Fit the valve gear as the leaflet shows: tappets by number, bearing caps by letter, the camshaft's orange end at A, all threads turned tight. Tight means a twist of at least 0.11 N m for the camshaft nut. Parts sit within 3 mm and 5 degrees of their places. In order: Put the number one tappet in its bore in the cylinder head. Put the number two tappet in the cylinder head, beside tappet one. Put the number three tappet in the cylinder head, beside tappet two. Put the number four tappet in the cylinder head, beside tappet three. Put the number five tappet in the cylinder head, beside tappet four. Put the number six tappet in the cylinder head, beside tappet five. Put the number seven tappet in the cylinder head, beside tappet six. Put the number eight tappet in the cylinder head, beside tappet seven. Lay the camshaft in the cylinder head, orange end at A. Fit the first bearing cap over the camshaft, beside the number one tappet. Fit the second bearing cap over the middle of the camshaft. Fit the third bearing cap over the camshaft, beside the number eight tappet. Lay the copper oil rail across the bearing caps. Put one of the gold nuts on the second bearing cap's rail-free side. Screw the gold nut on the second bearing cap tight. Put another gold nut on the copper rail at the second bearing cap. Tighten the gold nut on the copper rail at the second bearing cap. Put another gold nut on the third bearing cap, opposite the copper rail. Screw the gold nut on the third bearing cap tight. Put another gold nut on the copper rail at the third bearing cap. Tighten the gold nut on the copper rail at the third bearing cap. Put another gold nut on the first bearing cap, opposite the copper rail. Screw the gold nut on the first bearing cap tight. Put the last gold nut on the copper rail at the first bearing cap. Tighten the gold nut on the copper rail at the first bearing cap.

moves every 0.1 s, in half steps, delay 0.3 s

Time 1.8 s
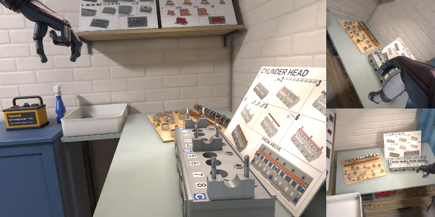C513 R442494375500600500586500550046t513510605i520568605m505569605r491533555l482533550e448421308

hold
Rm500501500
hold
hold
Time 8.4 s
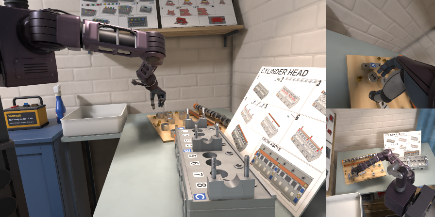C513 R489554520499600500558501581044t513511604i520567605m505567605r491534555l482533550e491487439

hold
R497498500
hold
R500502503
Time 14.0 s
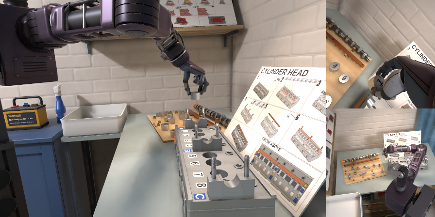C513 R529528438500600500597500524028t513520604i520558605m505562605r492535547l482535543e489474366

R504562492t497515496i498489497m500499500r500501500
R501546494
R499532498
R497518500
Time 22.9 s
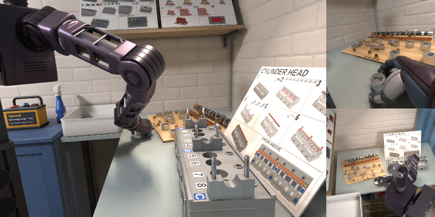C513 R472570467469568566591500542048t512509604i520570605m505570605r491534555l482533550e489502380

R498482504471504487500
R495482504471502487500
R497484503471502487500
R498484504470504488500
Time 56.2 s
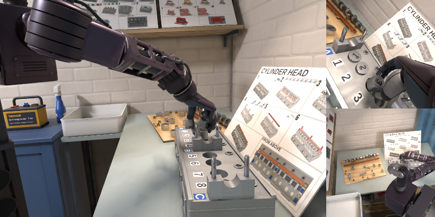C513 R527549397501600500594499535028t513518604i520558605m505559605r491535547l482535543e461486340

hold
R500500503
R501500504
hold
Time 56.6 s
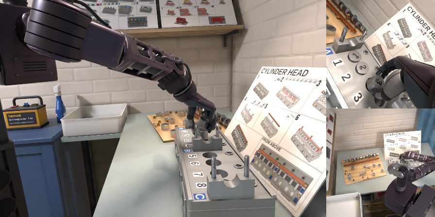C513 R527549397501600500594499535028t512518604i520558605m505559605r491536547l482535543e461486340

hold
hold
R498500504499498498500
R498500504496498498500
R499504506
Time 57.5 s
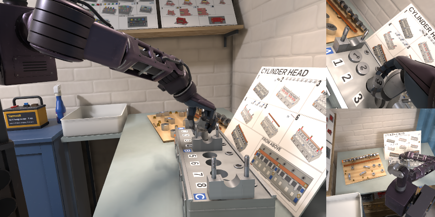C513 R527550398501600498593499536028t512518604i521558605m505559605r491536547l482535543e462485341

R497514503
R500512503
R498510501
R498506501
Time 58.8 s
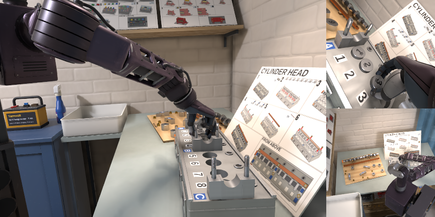C513 R527554398502600498593499536031t512517604i521559606m505561605r491536547l482535543e463486342

Rm500502500r500499505l500498505
R500496503i499500500l500499504
R500480503i500498500r500500503
R498458504i500497500r500500502
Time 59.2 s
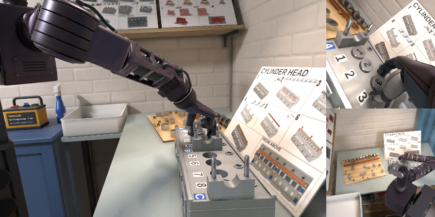C513 R527554398502600498593499536045t512510604i520569605m505568605r491535549l482534545e463486342

R498436504i500498500r500500502l500500501e487494490
R497422513499500498500e492492494
R499416537496496498500l500500501e514492507
R499424565493492498500r500499501
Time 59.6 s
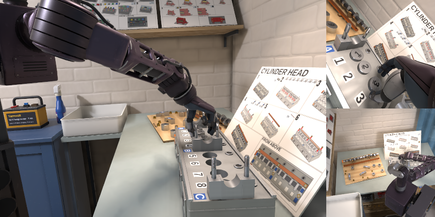C513 R527550398502600498593499536045t512511604i520569605m505568605r492534553l482533549e463485341

R501452592490490498500
R502478610490490498500
R501496618492490496500
R498502618492490496500
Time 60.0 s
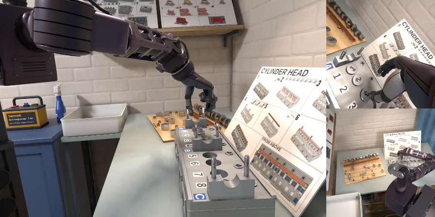C513 R526534404503600496592499538044t512511604i520568605m505568605r492534555l482532550e465483342

R497504616491490495500
R497502616491490495500
R498502618492490496500
R498504615492488496500e549470620
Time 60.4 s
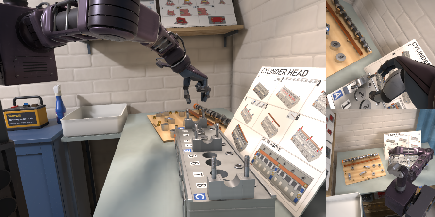C513 R527531427506599490590500545044t512511604i520568605m505568605r492533555l482532550e482476357

R498508615492488494500
R498516608492490494500
R495540592493490495500
R497558569495492497500
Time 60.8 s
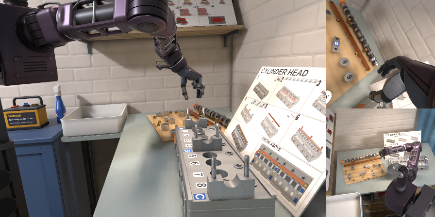C513 R527532451509598483586501551044t512511604i520568605m505568605r492533555l482532550e495469381

R497570541
R498570520500498497500e501528536
R498562504
R499550498
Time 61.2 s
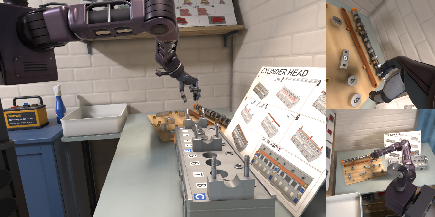C513 R527540470514597479582501557044t512511604i520568605m505568605r492533555l482532550e500470403

R497536497
R497526500
hold
R497502500
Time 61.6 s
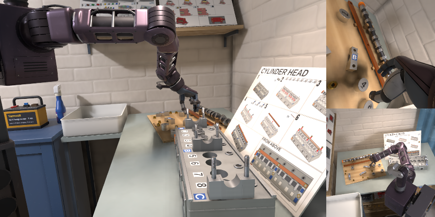C513 R527553472515597478582500557044t512511604i520568605m505568605r492533555l482532550e500476410

hold
hold
hold
hold
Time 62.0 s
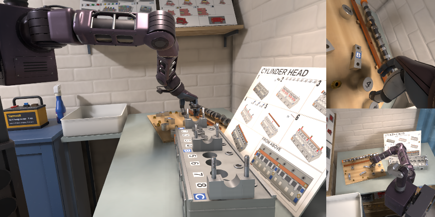C513 R527557473515597479582500558044t512511604i520568605m505568605r492533555l482532550e499478410

hold
R497498497
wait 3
R497508503
R495520504
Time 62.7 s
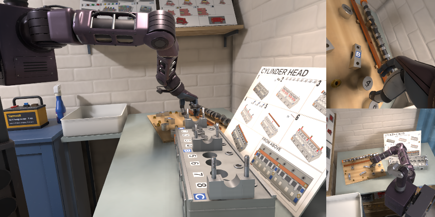C513 R527557472515597479582500557044t512511604i520568605m505568605r492533555l482532550e500478410

R496524501
R497524500
R497524500501500502500
R497522500
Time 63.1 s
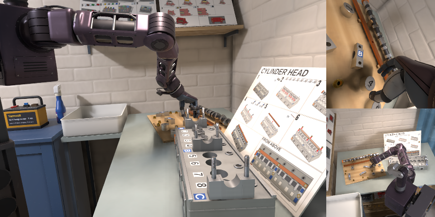C513 R527559472515597479582500557044t512511604i520568605m505568605r492533555l482532550e499479411

R497518500
R497512500
hold
hold
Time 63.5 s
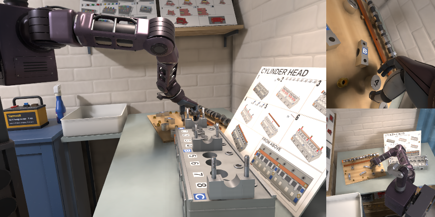C513 R527564472514597479582500557044t512511604i520568605m505568605r492533555l482532550e499482412

hold
Rt500505500i500495500m500495500
hold
Rm500495500
Rt500504500i500496500m500495500
Rt500504500i500496500m500495500
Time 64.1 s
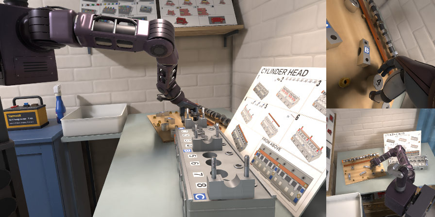C513 R527565472514597479582500557043t512512604i520567605m505567605r492533555l482532550e499483412

Rt500504500i500496500m500495500
Rt500499500i500496500m500501500
Rt501505499i500499500m500498499
Rt501511498i500497499m500495498r500500498l501501498
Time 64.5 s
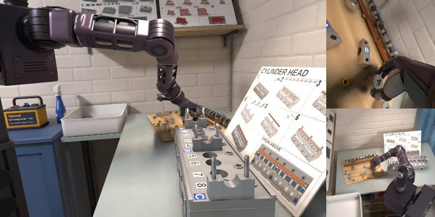C513 R527565472514597479582500557031t512517604i520561605m505560605r492533555l482532550e499483412

Rt501514497i500496499m500493498
R498490501t501510498m500495499r500500497
R498472501t500510498i499495499m500494498l501500498e502480493
R497450500r500500498e504470489
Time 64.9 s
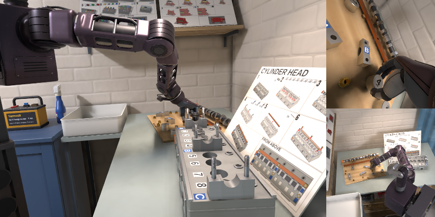C513 R527565472514597479582500557029t513518604i520560605m505560605r492533554l482533549e499483412

R497430497r500500498l500500498e505460481
R503414487499502498500t501512497i499494499m500493498r500500498l500500498
R513406469500504500500t501514497i499493499r500500498
R522416445500508500500m500492498r500500498l500500498
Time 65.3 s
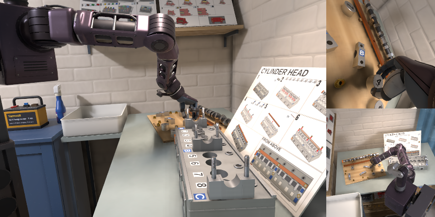C513 R527559472514597479582500557029t513518604i520560605m505560605r492533552l483533547e499479411

R532434422500510500500r500501498
R539454409498512501500l500501499
R541468402498512501500r500501499l500501499e482492414
R539474399500512500500e477500415
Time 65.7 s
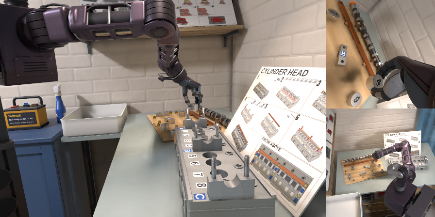C513 R530541464514597479584500554028t513519604i520560605m505559605r492533550l482533544e500471401

R532478397500512500500e470506413
R516480394499512498500r500501499l500501499
R501486391499512498500
R485490391500512500500
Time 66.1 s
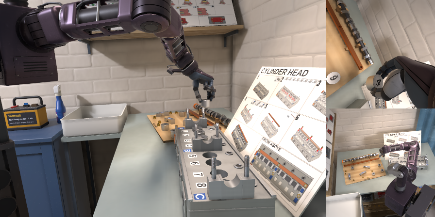C513 R539535443511597478588500547028t513518604i520560605m505559605r492534548l482534543e496470382

R474494392500512500500
R464498395500512500500
R461500395498514501500e424540423
R462504400498512501500
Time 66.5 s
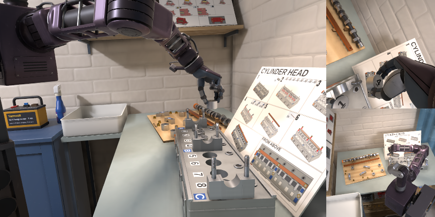C513 R539532421510597477592500539028t513518604i520560605m505559605r492535547l482535543e487474363

R462514407498512501500
R469528422497510500500
R479542442499506498500
R486552465500504500500
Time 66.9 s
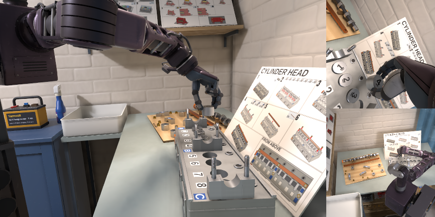C513 R531533399508597477595500531028t513518604i520560605m505559605r492535547l482535542e471482347

R492552484e489514496
R495544494
R497534500
R498522501
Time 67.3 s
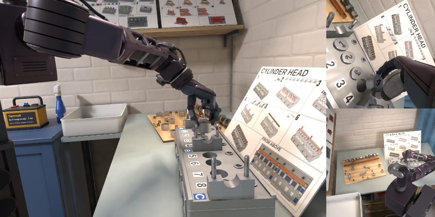C513 R527542388507597476596500527028t513518604i520560605m505559605r492535547l482535542e461484340

hold
hold
hold
hold
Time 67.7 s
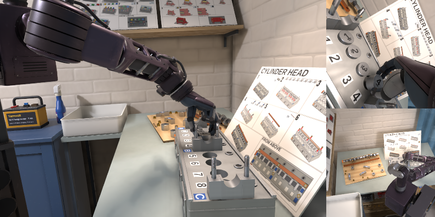C513 R527549387507597476596500527028t513518604i520560605m505559605r492535547l482535542e461486340

R500500503
R501500504
hold
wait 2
R498500504
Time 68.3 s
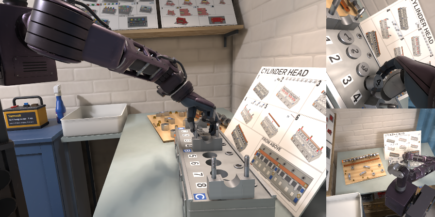C513 R527549387507597476596500527028t513518604i520560605m505559605r492535547l482535542e461486340

R498502504502500499500t500514497i500493498m500493498r499501499
R498504504503500497500
R497508503
R498510501
R498510501
R500510503
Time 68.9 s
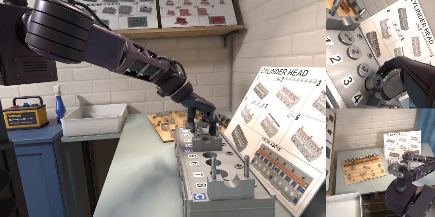C513 R527549388507597477596499527028t512518604i520559605m505559605r491536547l482535542e461486340

R498512501
R498512501
R498510501
R500506503e507492502
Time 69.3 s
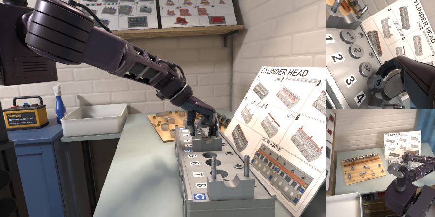C513 R527552388508597477596499527028t511518604i520559605m505559605r491536547l482535542e461486341

hold
Rt503515497i499494499
R498502501
hold
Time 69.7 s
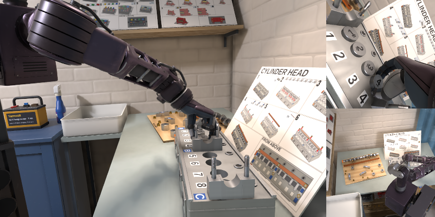C513 R527554388508597477596499527028t511518604i520559605m505559605r491536547l482535542e462486341

Rt501510498i499496499m500495498
Rt500502500i500499500m500499500
Rt500498500i500501500m500502500
Rt500496500i500504500m500504500
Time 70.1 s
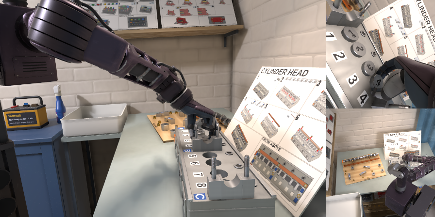C513 R527554388508597477596498527028t512518604i520559605m505559605r491536547l482535542e463486341

Rt500494500i500507500m500508500r500500501l500500501
Rt500494500i500510501r500499503l500499503
Rt500496500i500510501r501497504l501498505
Rt500499500i500509501m500501500r500499505l500499503
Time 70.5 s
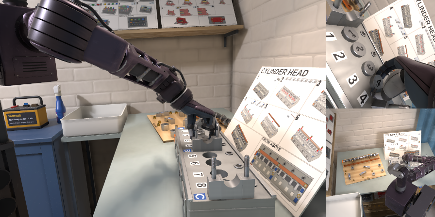C513 R527554388508597477596498527032t512516605i520560605m505561605r491536547l482535542e463486341

Ri500507500r500500503l501498503
Rt501500500r500500502l501499502
R500496503r500500502l501499502
R500480503
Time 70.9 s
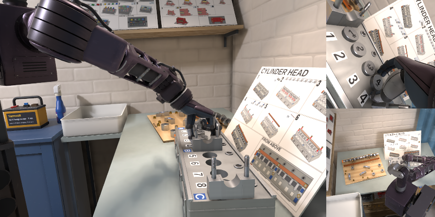C513 R527554388508597477596498527045t512511605i520568605m505568605r492534551l482534546e462486341

R500458503i500497500r500500502l500500501
R498434504i500495500l500500501
R499418514500498500500l500500501
R502414540503496500500r500500501e508494504
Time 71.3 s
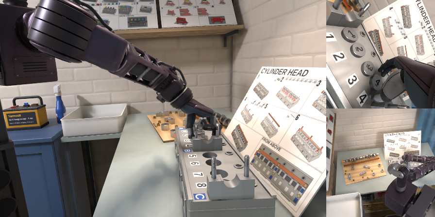C513 R527552388508597477596499527047t513511605i520573605m505568605r492534554l482533549e462485341

R503424567504492502500
R506450593505490503500
R507476610505488503500
R508492617508488504500
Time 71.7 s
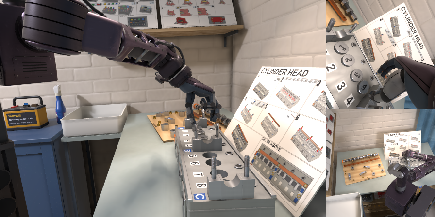C513 R527537391508597479596498528045t513511605i520568605m505568605r492534555l482532550e461483340

R504498618508488504500
R497502616508488504500
R488504615508488504500
R472510611508490504500
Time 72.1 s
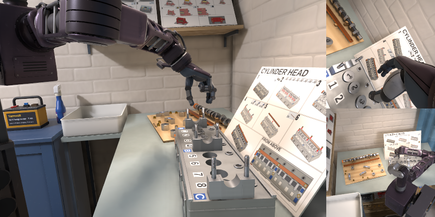C513 R528530412507598483593499536045t513511605i520568605m505568605r492534555l482532550e475479350

R457514608508488504500
R442518599508488504500
R434520593508488504500e531484573
R429520590508488504500
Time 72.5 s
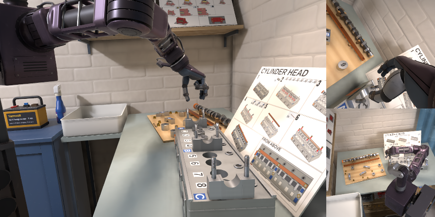C513 R526531436505599489590500543045t513511605i520568605m505568605r492534555l482532550e488473365

R429522587508488504500
R432532581507488505500
R442540571507490505500
R455552555505492503500e510518566
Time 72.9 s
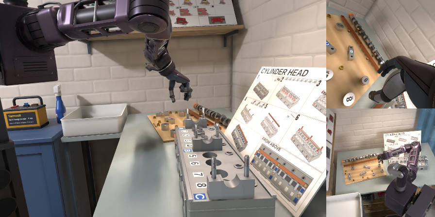C513 R513535456504600495586499550045t513511605i520568605m505568605r492534555l482532550e496470381

R468558537504494502500e505524553
R481556521e502526537
R489550509
R494540502
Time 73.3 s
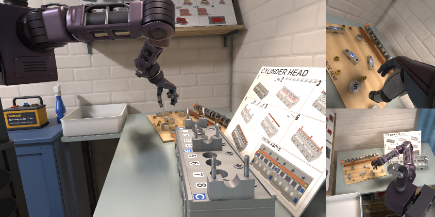C513 R501544471501600499582500557045t513511605i520568605m505568605r492534555l482532550e499473398

R496528501
hold
R497502500
hold
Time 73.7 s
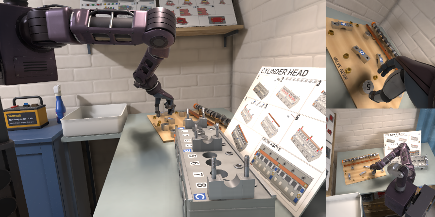C513 R499555474500600500582500558045t513511605i520568605m505568605r492534555l482532550e500478404

hold
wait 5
R499510498500500503500
R497520497
R499524498
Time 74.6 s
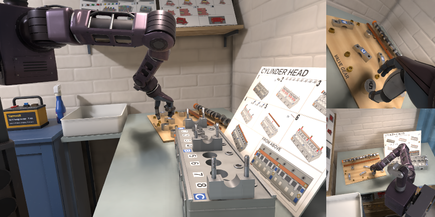C513 R499556474500600500582500558045t513511605i520568605m505568605r492534555l482532550e499479404

R498524501
R498524501
R497524500
R497518500
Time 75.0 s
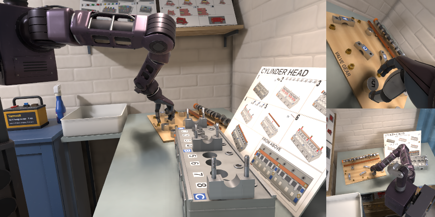C513 R499560473499600500582501558045t513511605i520568605m505568605r492534555l482532550e499481404

R497512500
hold
hold
hold
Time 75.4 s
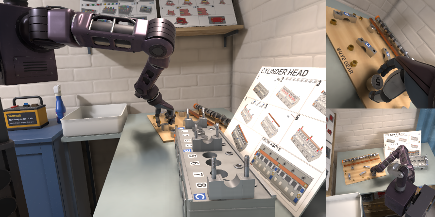C513 R499565473499600500582501558045t513511605i520568605m505568605r492534555l482532550e499484406

Rt500505500i500495500m500495500
hold
Ri500495500m500495500
Rt500504500i500495500m500494500
Rt500504500i500495500
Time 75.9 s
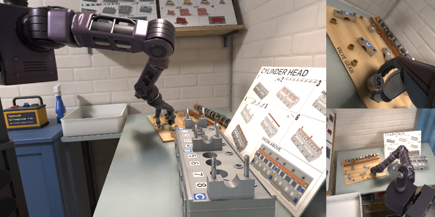C513 R499565473499600500582501558040t513513605i520566605m505565605r492534555l482532550e499484406

Rt500504500i500495500m500494500
Rt500499500i500498500m500500499
Rt500506499m500497499
Rt501512498i500496499m500494498r500500498l500501498
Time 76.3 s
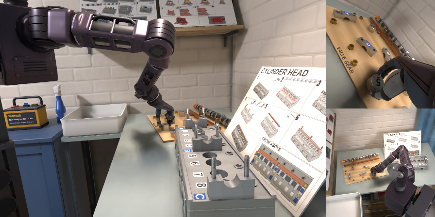C513 R499565473499600500582501558031t513516605i520560605m505560606r492534555l482532550e499484406

Rt501517496i499494498m500492497l501500498
R498490501i499493498r500500497
R498474501t501516496i499492498m499491497l501500498e502484496
R499454496r500500498e503472485
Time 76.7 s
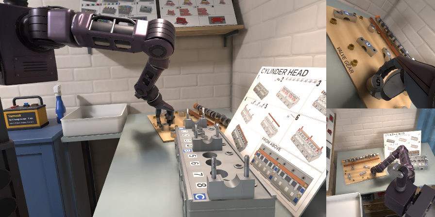C513 R499565473499600500582501558029t513517605i520559605m506559605r492534554l482533549e499484406

R501436489r500500498l500500498e503462472
R507426471500504500500r500500498l500500498e499462452
R513426446500508500500e493466425
R519436422500510500500m500492498r500500498l500501498e486472401
